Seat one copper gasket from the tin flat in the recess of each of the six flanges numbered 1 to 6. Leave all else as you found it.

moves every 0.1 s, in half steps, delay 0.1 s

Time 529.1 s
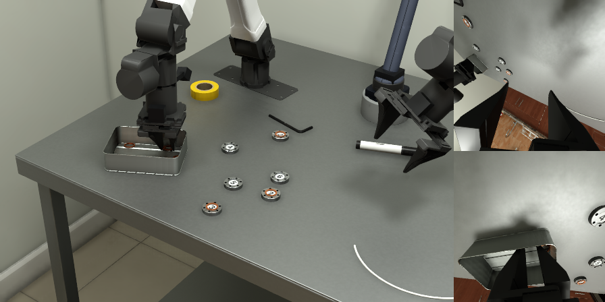C532 R468689559495599489599504490021 L565665520433574494551540423075

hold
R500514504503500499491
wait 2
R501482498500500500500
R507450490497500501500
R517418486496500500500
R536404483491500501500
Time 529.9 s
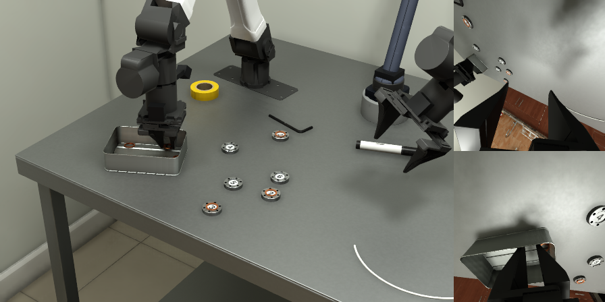C532 R469686559495599490599504490020 L565665520433574494551540423075

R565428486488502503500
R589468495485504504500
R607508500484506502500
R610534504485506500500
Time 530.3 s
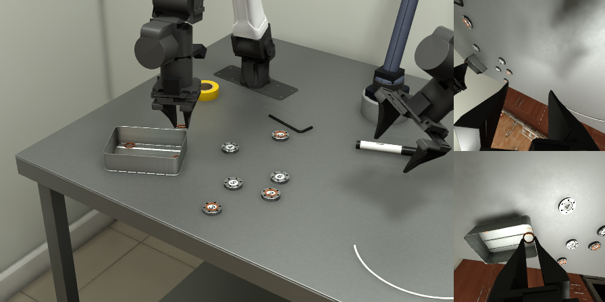C532 R478674556493598483599505489020 L565665520433574494551540423075

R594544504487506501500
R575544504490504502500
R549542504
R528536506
